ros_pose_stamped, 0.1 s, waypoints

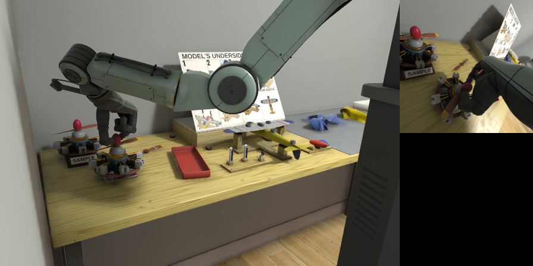R 418 476 899, 0 -1 -100, 78 -63 1, 15, tips 21 32 129, 24 78 130, 8 54 76, -13 52 67. Camera -414 446 1196, 92 -23 -31, -24 -97 2
pose: {position: {x: 0.4181, y: 0.4763, z: 0.8990}, orientation: {x: 0.901, y: 0.433, z: 0.001, w: 0.003}}
gripper: {position: 0.0150}
thumb: {thumb_x: 0.0214, thumb_y: 0.0322, thumb_z: 0.1286}
index: {index_x: 0.0236, index_y: 0.0781, index_z: 0.1303}
middle: {middle_x: 0.0083, middle_y: 0.0545, middle_z: 0.0759}
ring: {ring_x: -0.0135, ring_y: 0.0521, ring_z: 0.0670}

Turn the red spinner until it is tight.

pose: {position: {x: 0.4195, y: 0.4759, z: 0.8997}, orientation: {x: 0.750, y: 0.661, z: 0.001, w: -0.004}}
gripper: {position: 0.0151}
thumb: {thumb_x: 0.0215, thumb_y: 0.0325, thumb_z: 0.1286}
index: {index_x: 0.0236, index_y: 0.0783, index_z: 0.1302}
middle: {middle_x: 0.0084, middle_y: 0.0545, middle_z: 0.0760}
ring: {ring_x: -0.0135, ring_y: 0.0522, ring_z: 0.0669}
